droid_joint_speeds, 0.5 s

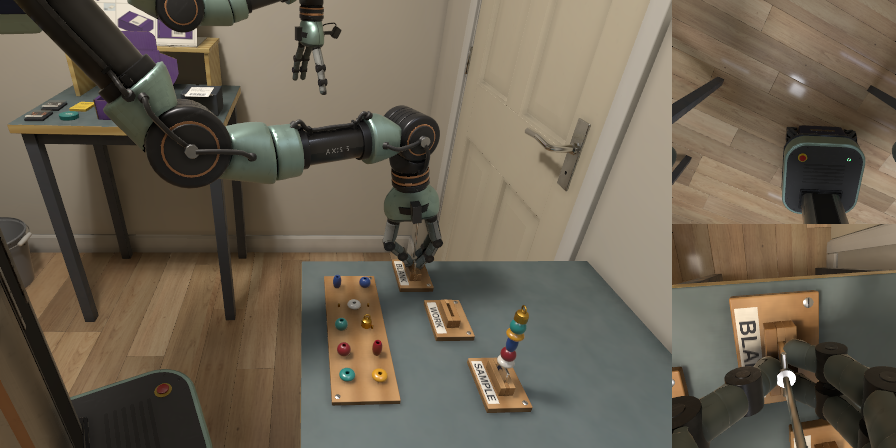R joints 26 11 65 7 -83 20, 592 -341 43, 16 -6 -99, 90 -40 17, 0, tips 0 -9 145, 12 8 146, -12 8 146. L joints 52 0 53 0 -105 90, 657 238 208, 0 0 -100, 0 -100 0, 126, tips 0 75 145, 12 -74 147, -12 -74 147. Torso joints 864. Base. Camera 154 -836 502, 42 74 -52, 88 -46 4

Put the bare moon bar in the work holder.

[-0.06, 0.00, 0.28, -0.09, -0.15, 0.05, 1.00, 0.000, 0.000, 0.000, 0.000, 0.000, 0.000, 0.000, 0.000, 0.000, 0.00, 0.00, 0.01, 0.00, 0.00, 0.00, 0.00, 0.000, 0.000, 0.000, 0.000, 0.000, 0.000, 0.000, 0.000, 0.000, 0.000, 0.000, 0.000, 0.000]
